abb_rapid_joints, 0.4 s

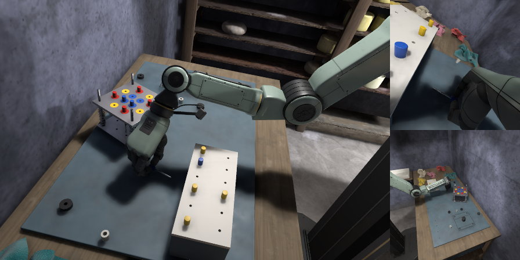R joints -8 31 69 31 -81 -58, 690 200 912, 0 0 -100, 40 92 0, 0, tips 22 41 129, 25 67 131, 8 53 82, -13 49 73. Torso joints 732. Base. Camera 547 664 1493, 5 -75 -66, -98 -17 12
MoveAbsJ [-7.9,31.0,69.2,31.3,-80.6,-58.4], vmax, fine, tool0;
g_MoveTo 0.0;
Set_thumb [22.1,41.0,128.6];
Set_index [24.5,67.3,130.9];
Set_middle [7.9,52.8,81.6];
Set_ring [-13.2,48.8,73.1];
Set_torso [732.4];
Set_base [0.0,0.0,0.0];

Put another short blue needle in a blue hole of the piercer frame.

MoveAbsJ [-8.3,29.4,74.4,29.0,-80.8,-51.8], vmax, fine, tool0;
Set_thumb [23.1,44.9,127.5];
Set_index [24.7,64.0,129.4];
Set_middle [7.9,52.7,78.9];
Set_ring [-13.2,49.8,70.1];
